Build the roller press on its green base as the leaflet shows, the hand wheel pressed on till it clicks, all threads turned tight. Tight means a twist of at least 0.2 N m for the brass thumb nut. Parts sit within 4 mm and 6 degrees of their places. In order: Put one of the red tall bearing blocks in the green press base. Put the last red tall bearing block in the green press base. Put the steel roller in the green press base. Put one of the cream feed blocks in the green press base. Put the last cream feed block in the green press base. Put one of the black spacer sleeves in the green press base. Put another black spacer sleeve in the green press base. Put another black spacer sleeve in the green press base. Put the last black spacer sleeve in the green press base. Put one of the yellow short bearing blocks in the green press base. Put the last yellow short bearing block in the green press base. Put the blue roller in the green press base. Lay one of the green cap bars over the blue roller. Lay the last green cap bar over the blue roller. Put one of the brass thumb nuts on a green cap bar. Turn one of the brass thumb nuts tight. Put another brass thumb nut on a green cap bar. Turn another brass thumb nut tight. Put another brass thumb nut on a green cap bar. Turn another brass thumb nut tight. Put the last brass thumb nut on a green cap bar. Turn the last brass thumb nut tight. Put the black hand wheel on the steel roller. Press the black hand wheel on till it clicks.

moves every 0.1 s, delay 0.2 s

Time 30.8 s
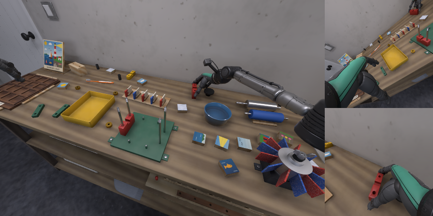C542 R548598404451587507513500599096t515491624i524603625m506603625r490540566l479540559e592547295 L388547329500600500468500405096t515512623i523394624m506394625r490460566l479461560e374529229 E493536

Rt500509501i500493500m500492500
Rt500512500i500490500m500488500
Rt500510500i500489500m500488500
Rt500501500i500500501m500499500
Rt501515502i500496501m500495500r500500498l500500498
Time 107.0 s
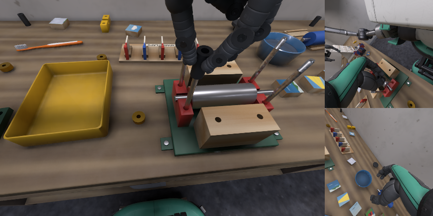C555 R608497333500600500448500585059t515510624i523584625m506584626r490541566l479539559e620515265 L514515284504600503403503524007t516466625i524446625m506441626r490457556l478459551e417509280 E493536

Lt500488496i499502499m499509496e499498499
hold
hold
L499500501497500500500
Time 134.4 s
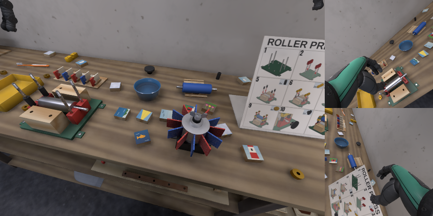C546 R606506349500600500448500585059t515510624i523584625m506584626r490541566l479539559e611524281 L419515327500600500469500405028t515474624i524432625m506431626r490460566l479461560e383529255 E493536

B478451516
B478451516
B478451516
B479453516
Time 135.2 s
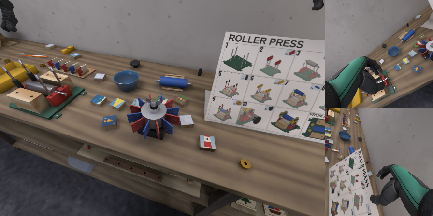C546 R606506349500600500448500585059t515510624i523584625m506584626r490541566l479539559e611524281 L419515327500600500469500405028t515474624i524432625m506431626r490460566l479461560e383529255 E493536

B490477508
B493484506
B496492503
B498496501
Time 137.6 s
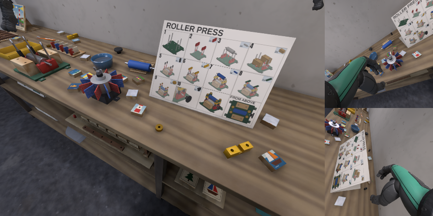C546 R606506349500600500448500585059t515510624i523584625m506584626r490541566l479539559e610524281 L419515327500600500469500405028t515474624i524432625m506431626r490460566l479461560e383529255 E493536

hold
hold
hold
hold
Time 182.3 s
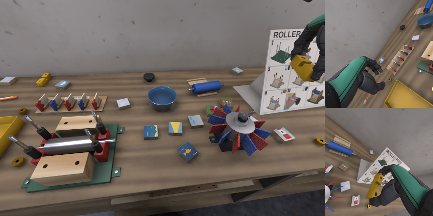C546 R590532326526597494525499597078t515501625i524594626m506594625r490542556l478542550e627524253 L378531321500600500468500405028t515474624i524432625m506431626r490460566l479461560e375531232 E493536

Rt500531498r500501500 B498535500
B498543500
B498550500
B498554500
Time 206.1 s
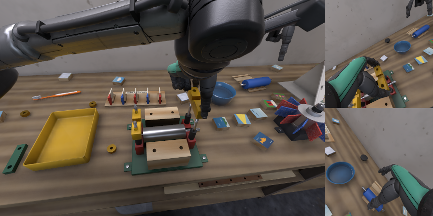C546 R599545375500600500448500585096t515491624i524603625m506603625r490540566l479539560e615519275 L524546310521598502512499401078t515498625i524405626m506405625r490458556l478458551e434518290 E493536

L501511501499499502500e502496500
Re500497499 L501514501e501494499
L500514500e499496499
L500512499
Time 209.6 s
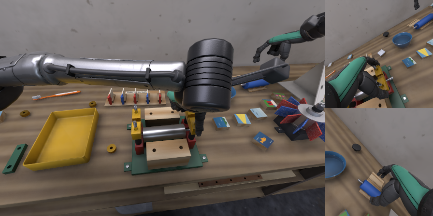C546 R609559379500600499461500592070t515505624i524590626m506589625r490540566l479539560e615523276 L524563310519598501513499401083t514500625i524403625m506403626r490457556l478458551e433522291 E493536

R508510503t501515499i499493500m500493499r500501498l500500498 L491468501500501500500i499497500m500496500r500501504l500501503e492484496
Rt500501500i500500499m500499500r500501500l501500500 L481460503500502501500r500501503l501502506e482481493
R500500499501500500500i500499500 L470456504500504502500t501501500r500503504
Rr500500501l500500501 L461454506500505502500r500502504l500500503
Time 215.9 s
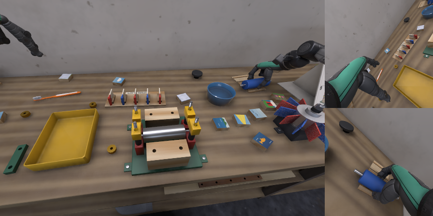C546 R616587385500600500474500596036t515521624i523572625m506572625r490541557l479541552e612531280 L416532326500600500468500405096t515509624i524397625m506397626r490460566l479461560e376525237 E493536

R499485500t504535488r499501499l500501499
R496475498
R490468494
R478465489
R465465483500501500500
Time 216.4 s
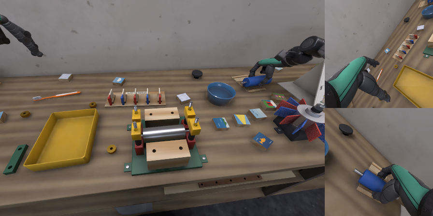C546 R615582385500600500474500597036t515521624i523572625m507572625r490542556l478542551e613529279 L416532326500600500468500405096t515509624i524397625m506397626r490460566l479461560e376525237 E493536

R456466478
R453465477500501500500
R453465477500502500500e507489489
R453465477e504487493
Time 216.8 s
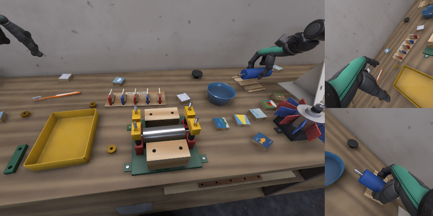C546 R605570380500600500475500597036t515521624i523572625m507572625r490542556l478542551e618525272 L416532326500600500468500405096t515509624i524397625m506397626r490460566l479461560e376525237 E493536

R453465477
R453465477499501501500
R453465477
R453465477499501500500
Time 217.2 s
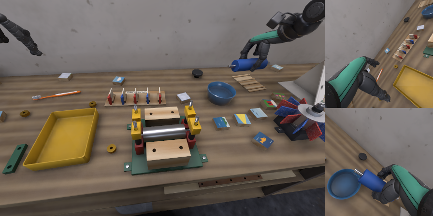C546 R583554369501600501477499597036t515521624i523572625m507572625r490542556l478542551e620521268 L416531326500600500468500405096t515509624i524397625m506397626r490460566l479461560e376525237 E493536

R454466478500502500500
R456467479
R464472482
R474480486e491487508
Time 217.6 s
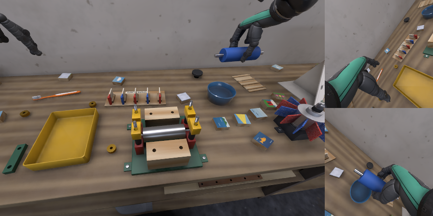C546 R564540360500600501479500598036t516521624i523571625m507572625r490542556l478542551e618516270 L416531326500600500468500405096t515509624i524397625m506397626r490460566l479461560e376525237 E493536

R485488492e495491504
R494494497e498495501
R499498499
hold
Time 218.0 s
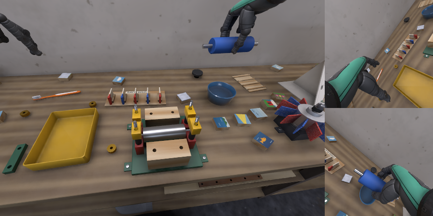C546 R553533355500600501480499598036t516521624i523571625m507571625r490542556l478542551e615512273 L416531326500600500468500405096t515509624i524397625m506397626r490460566l479461560e376524237 E493536

R500498500500501500500
hold
R500498499
hold
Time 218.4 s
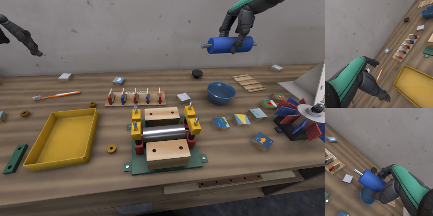C546 R552532355500600500480500598036t516521624i523571625m507571625r490542556l478542551e615512273 L416532326500600500468500405096t515509624i524397625m506397626r490460566l479461560e376525237 E493536

B497498500
B489492500
B478483500
B469476500
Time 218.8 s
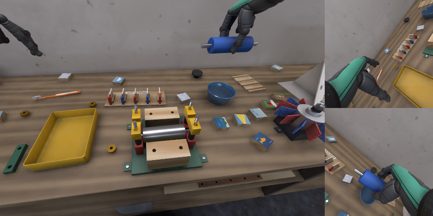C546 R553532354500600500480500598036t516521624i523571625m507571625r490542556l478542551e615512273 L416532326500600500468500405096t515509624i524397625m506397626r490460566l479461560e376525237 E493536

B465474500
B468476500
B476482500
B488491500
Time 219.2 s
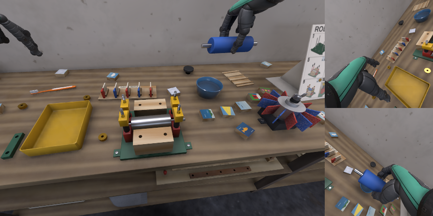C546 R552532355500600501481499598036t516521624i523571625m507571625r490542556l478542551e613512276 L416531326500600500468500405096t515509624i524397625m506397626r490460566l479461560e374525240 E493536

hold
Rt502535487i499482495m499482493r500501500
hold
hold
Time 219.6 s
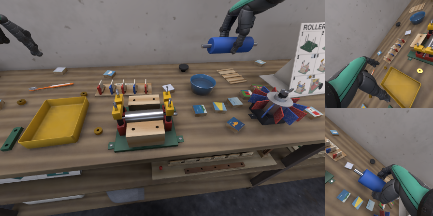C545 R552532355500600501480499598036t516521624i523571625m507571625r490542556l478542551e615512274 L416531326500600500468500405096t515509624i524397625m506397626r490460566l479461560e376525238 E493536

hold
hold
hold
hold
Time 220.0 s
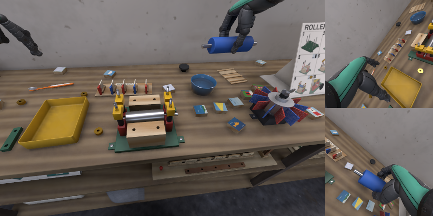C546 R552532355500600500480500598036t515521624i524571625m506572625r490543556l478542550e615512274 L416531326500600500468500405096t515509624i524397625m506397626r490460566l479461560e376525237 E493536

hold
hold
R492499495
R481501490
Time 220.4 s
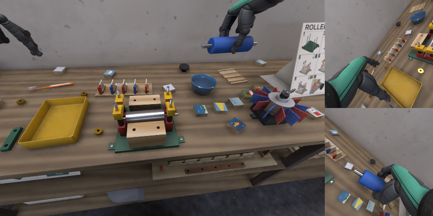C546 R552532355500600500480500598036t515521624i524571625m506572625r490543556l478542550e615512273 L416532326500600500468500405096t515509624i524397625m506397626r490460566l479461560e376525237 E493536

R467502484500501500500
R456503479
R449504475500502500500t504535488e483490516
R447505473e478486518
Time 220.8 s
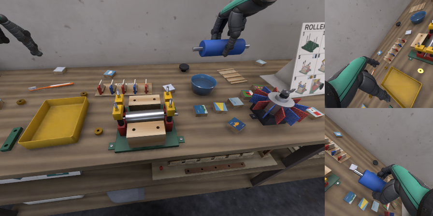C546 R546533351500600500481500598036t515521624i524571625m506572625r490543556l478542550e613511275 L416532326500600500468500405096t515509624i524397625m506397626r490460566l479461560e376525237 E493536

R446505473500501500500e475485519
R446506473500501500500e471485520
R446509474500502500500e467486521
R447512475e463487521
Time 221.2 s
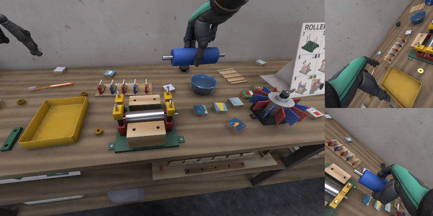C546 R521536339501600501483499599036t515521624i525571625m506572625r490543556l478542550e605506282 L416531326500600500468500405096t515509624i524397625m506397626r490460566l479461560e376525237 E493536

R448515475500501500500
R451519476499501501500
R460523479
R470522485500501500500
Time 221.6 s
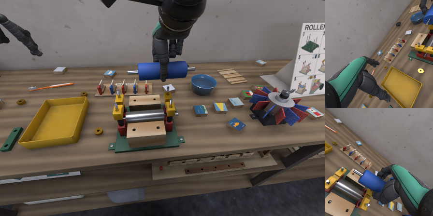C546 R502541330501600501485499599036t515521624i525571625m506572625r490543556l478542550e591501291 L416531326500600500468500405096t515509624i524397625m506397626r490460566l479461560e376525237 E493536

R484521492
R494518497e494502503
R500510499
hold
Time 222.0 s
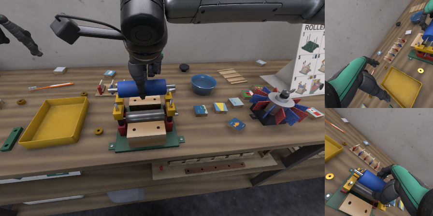C546 R489551324501600500487500599036t515521624i525571625m506572625r490543556l478542550e579502297 L416532326500600500468500405096t515509624i524397625m506397626r490460566l479461560e376525237 E493536

hold
hold
hold
hold
hold
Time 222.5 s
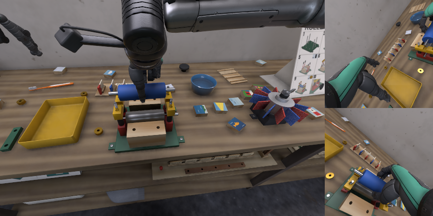C546 R489554324501600500487500599036t515521624i525571625m506572625r490543556l478542550e579502297 L416531326500600500468500405096t515509624i524397625m506397626r490460566l479461560e376525237 E493536

hold
R501499499t505535488
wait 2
R500498500
R500502500
R501510500500500501500
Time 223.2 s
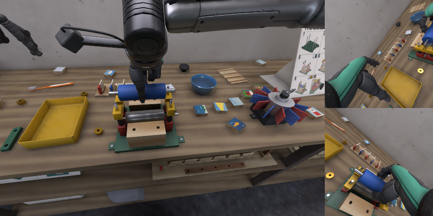C546 R489554324501600500486500599036t517521624i525571625m506571625r490543556l478542550e579502297 L416531326500600500468500405096t515509624i524397625m506397626r490460566l479461560e376525237 E493536

R501516500
R502517501500500501500
R501515501
R501512500
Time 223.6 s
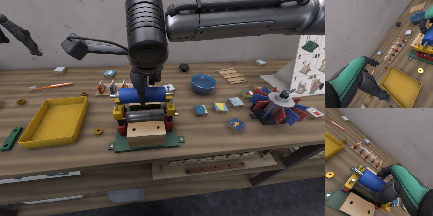C546 R490558324500600500486500599036t517520624i525571625m506571625r490543556l478542550e579504297 L416531326500600500468500405096t515509624i524397625m506397626r490460566l479461560e376525237 E493536

R500509499t502536488
R500507499
R500505500
hold
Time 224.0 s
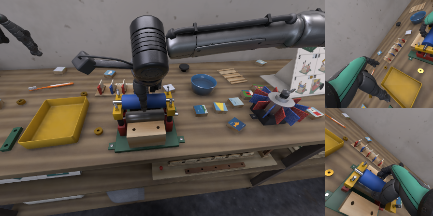C546 R490564324499600500486500599036t517521624i525571625m506571625r490543556l478542550e580507298 L416531326500600500468500405096t515509624i524397625m506397626r490460566l479461560e376525237 E493536

hold
hold
R500499499t501519496i499491498m499491497 L493505497500502500500t500494501i500504500m500505500
Rt501500500i500499500m500499500 L483511493500504500500t500488501i500509500m500510500
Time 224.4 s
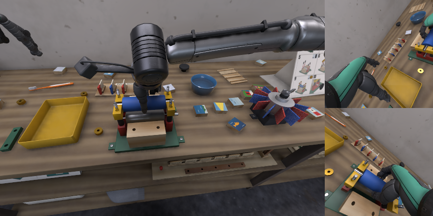C546 R490565324499600500486500599036t516521624i525571625m506571625r490543556l478542550e580508298 L416531326500600500468500405096t515509624i524397625m506397626r490460566l479461560e376525237 E493536

Rt500499500i500501500m500501500 L470519489500507500500t500488500i500509500m500511500
Rt500499500i500502500m500502500 L461525485500509500500t500491500m500511500
Rt500499500i500502500m500502500 L455530483500511500500t500491499i500507499m500512500
R500498500t500498500i500502500m500502500 L453531482500512500500t500489500i500509500m500512500
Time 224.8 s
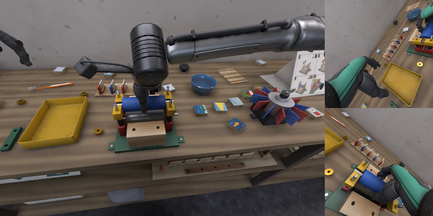C546 R490565324499600500486500599040t516518625i525573626m506573626r490543556l478542550e579508298 L407537323500600500462500408075t515497625i523408626m506407626r490460566l479461560e375526231 E493536

R500489500t499493500i500508500m500508500r500498504l500498503 L452531482500512500500t500490500i500510500m500512500
R501478500t499492500i499509500m500509500r500499503l500499503 L452532483500512500500t500490500i500511500m500505500
R503465500t499495500i499506500r500498507l501498506e505484493 L452532483500512500500t500497500i500510500m500506500
R508458501500499500500r500500504l501499503e509482490 L452532482500512500500t500498500i500505500
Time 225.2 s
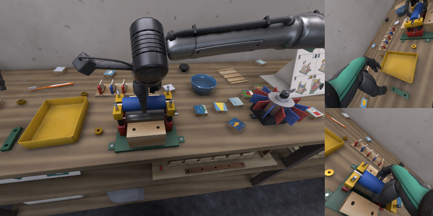C546 R490562324499600500486500599050t516514625i525579626m506578626r490542558l478541552e580507298 L388550316500600500447500415051t515486625i523418626m506422626r490460566l479461560e374526219 E493536

R528464505500497500500r500500504e530491484 L452532482500512500500t500497500i500504500
R550476510500495500500r500500502l500500502e551505477 L453532482500512500500t500491499i500505499m500504499r500500499l500500499
R564486514500493500500r500500502e559514470 L456530484500511500500t500499500i500501500m500501500r500500501l500501500
R567489514500493500500r500500502e557518465 L460527486500510501500t500501500
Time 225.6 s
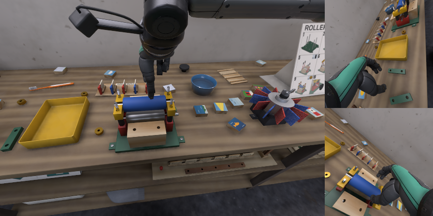C546 R498548326499600501484499599058t515510625i524582626m506583626r490541563l478540556e586502294 L368564309501600500434501425040t515481625i523426626m506426626r490460566l479461560e374526215 E493536

R566491513500493500500l500500502e552520461 L469521489500508501500t500502500r500500501
R565491513500493499500r500499501 L479514492500506500500m500499500
R565491513500493499500r500499501l501500501 L490507495l500499500
R566490514500493499500t500501500
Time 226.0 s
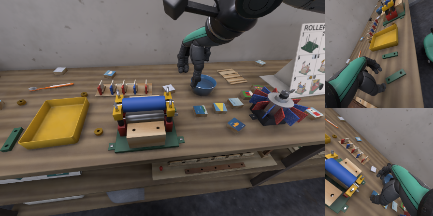C546 R521544331499600501475499597058t515510625i524582626m506583626r490541565l478540558e609509280 L353574304500600501426501433038t515480624i523427626m506427626r490460566l478462560e374528219 E493536

R566491514500493499500
R566491514500493499500
R565491513500493499500
R564490513500493500500
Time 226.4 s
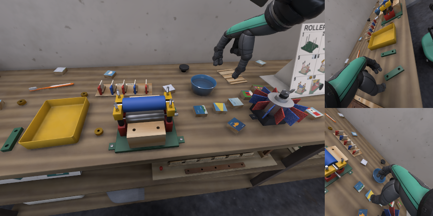C546 R551540337499600500464499593057t515511625i524582626m506583626r490540566l479540559e622518264 L351575303501600500424501435038t515479624i523427626m506427626r490460566l478461560e374529221 E493536

R564490513500493500500
R565491513500493499500
R563491513500493499500
R559492512500494499500
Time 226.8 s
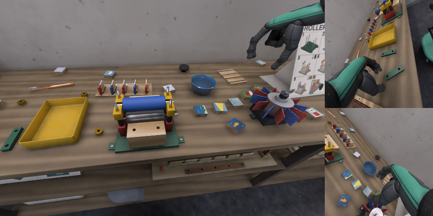C546 R574536342499600500456499590057t515511625i524582626m506583626r490540566l479540559e627522254 L351575303500600500424501435038t515479624i523427626m506427626r490460566l478461560e374529220 E493536

R545493509500495499500
R530495506500497499500
R514497503500498499500
R505499501
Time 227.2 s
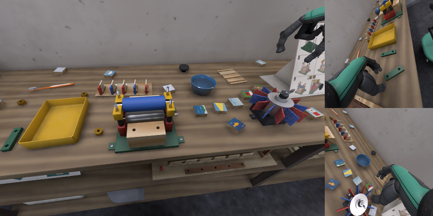C546 R599533347499600500448500586057t515511625i524582626m506583626r490540566l479540559e627523254 L351575303500600500424500435038t515479624i523427626m506427626r490460566l478461560e374529220 E493536

hold
hold
L504508500
L507517501
L508524500
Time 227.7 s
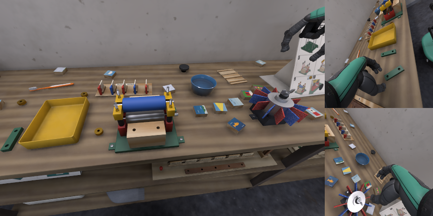C546 R602533348500600500447500585057t515511625i524582626m506583626r490540566l479540559e626522255 L351575303500600500424501435038t515479624i523427626m506427626r490460566l478461560e374529220 E493536

L506525500
L504524500
L502520500
L500511500
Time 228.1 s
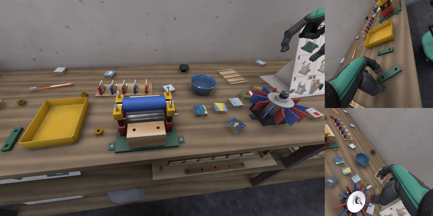C546 R601533348500600500447500585057t515511625i524582626m506583626r490540566l479540559e626522255 L354585303500600500424500435038t515479624i523427626m506427626r490460566l478461560e374529219 E493536

hold
hold
hold
Lt500498500i500504500m500503500
